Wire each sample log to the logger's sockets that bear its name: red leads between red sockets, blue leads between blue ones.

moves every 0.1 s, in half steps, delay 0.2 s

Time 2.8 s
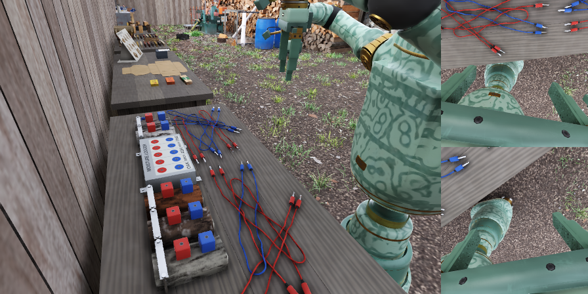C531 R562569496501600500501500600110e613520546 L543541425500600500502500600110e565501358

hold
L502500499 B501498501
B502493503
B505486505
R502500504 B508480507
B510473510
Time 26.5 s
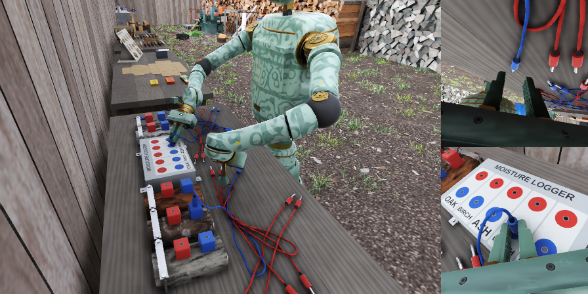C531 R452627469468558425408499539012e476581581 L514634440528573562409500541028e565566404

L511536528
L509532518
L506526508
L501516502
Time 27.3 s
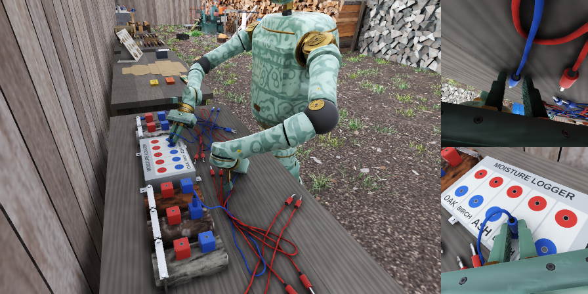C531 R452627469469560426408500539012e475579581 L516644446528573563408501540025e565571406

hold
hold
R500500500
hold
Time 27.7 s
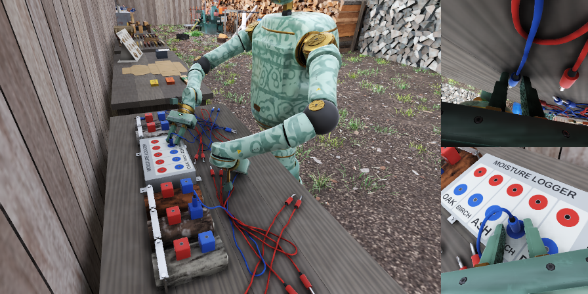C531 R453628469469561427408500539028e475579580 L516644446528573563408501540019e565571406

hold
L500500500500500500481
hold
hold
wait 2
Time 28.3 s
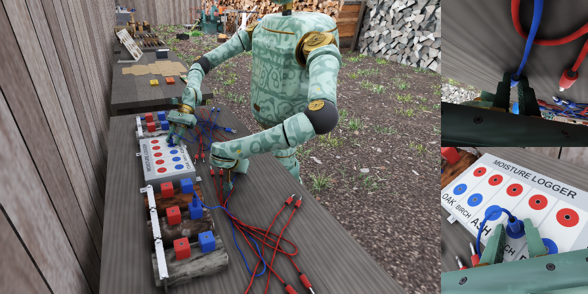C531 R453628469469561427408500539028e475579580 L516644446528573563408501540012e565571406

hold
R506486515 L498486501498500501500
R515474531500498500500 L496468500496500502500
R524462548507490497500 L486442497488506507500
R534458557517482495500 L476426495477514512500
R537466563529470492500 L462424492466520518500
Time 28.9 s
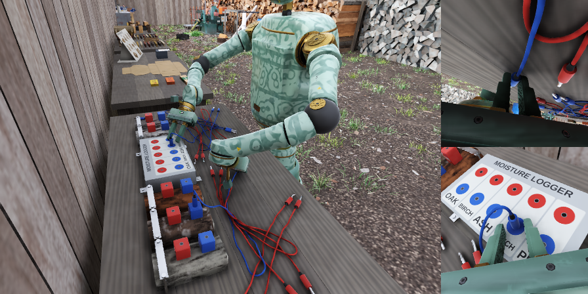C531 R455625473470562427407500537028e472576586 L516639446527574561409501540012e566567405

R535478564537462489500 L450428490460524523500
R526486569539458490500 L441434488459526526500
R519490579543458493500 L436442485458528528500
R509492589544456497500 L429450484459528532500
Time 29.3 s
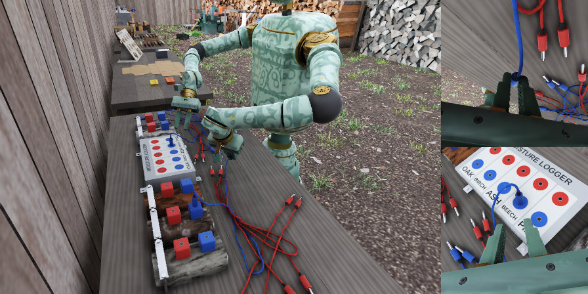C531 R462619486489577437401499516028e466557592 L507624444523590536416500554012e561558404

R498494596543456500500 L426454483462526533500
R487498600543456504500 L426462483464526534500
R475500603542458507500 L426468483465526536500
R464502608541456511500 L426476483467526540500
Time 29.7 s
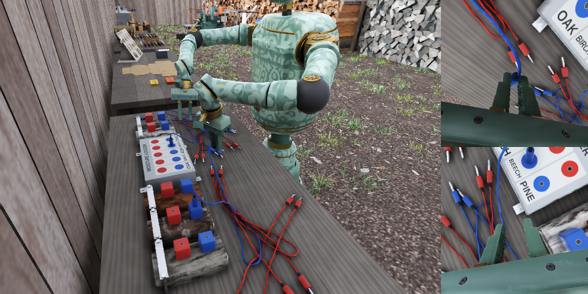C531 R462618505505592462401499485028e465546597 L492613441505600505428500569012e553554406

R454504608540458514500 L430482483469526541500
R445506607539458516500 L437490483470526543500
R437508604538458519500e502478510 L440496481473526544500
R428512599538458523500e502484510 L450506484475528545500
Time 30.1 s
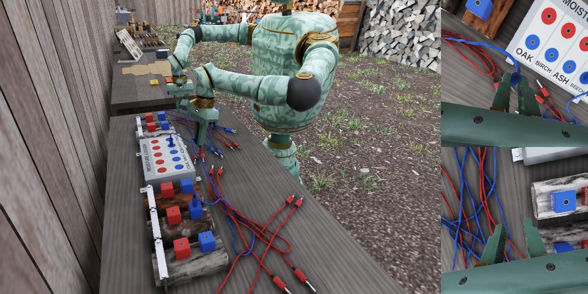C531 R454619527503600491411498455028e466542601 L477608437476596484442499582012e551556407

R423512590535458527500 L458512487478528546500
R418516584534458529500 L467524488481524543500
R416516576530458531500 L475532491484520535500
R414518564527458534500 L485536495489514522500
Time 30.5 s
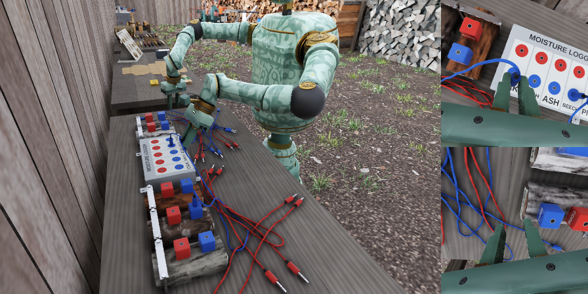C531 R439621547485598514429499430028e466541605 L466610434444579476459499591012e557562406

R415520552525458535500 L494532496496506510500
R416522539522456537500 L498522496
R422524526518456538500
R427528513515458541500
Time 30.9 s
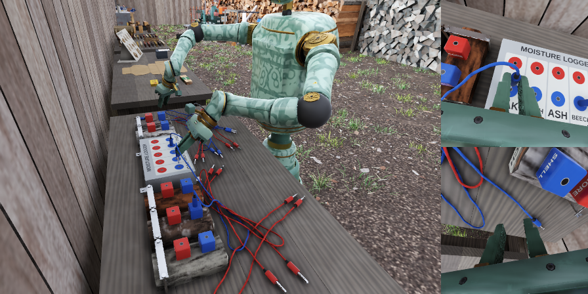C531 R421626559457588522454500411028e467546608 L462616432431569476466500594012e560567406

R435528501512458540500
R451526492509466533500
R468522490505474524500
R484514493502486514500
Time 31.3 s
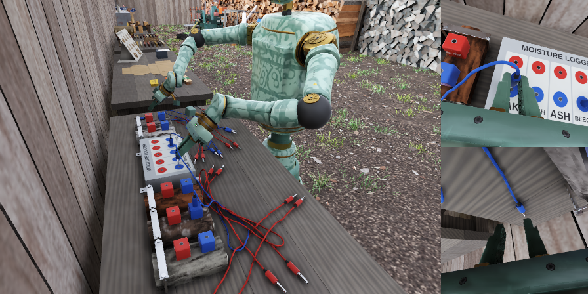C531 R407632561430570513482500402028e468553609 L463617432431569476466499594012e560567406

R495504498500494506500
hold
hold
L502506504
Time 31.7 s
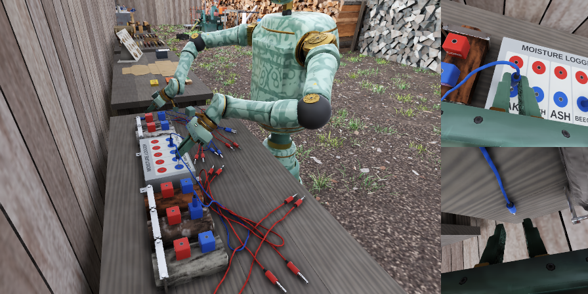C531 R404634560424564507491500400028e468555609 L463617432431569476466499594012e560567406

L500512506
L502516504
L501518502
L501520502
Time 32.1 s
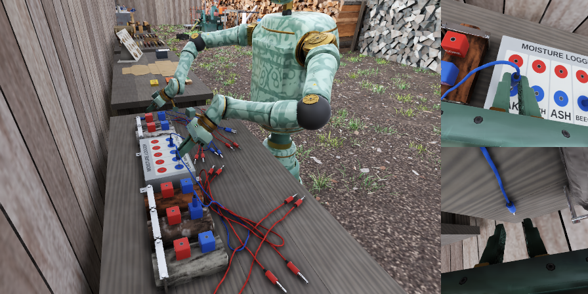C531 R404634560424564507491500400028e468555609 L462618433431569476466499594012e560568407

R500500500 L503522501
L500512500
L502506499
hold
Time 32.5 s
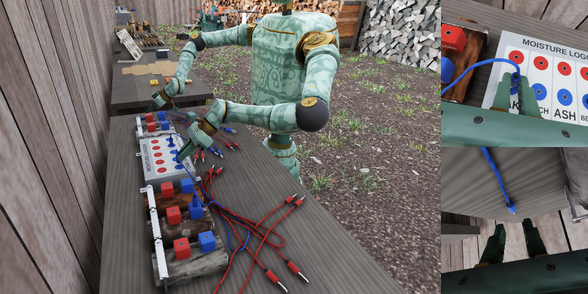C531 R403634560424564507491500400028e468555609 L463622433431568476466499594012e560570408

hold
L502514499
L502524499
L502532499
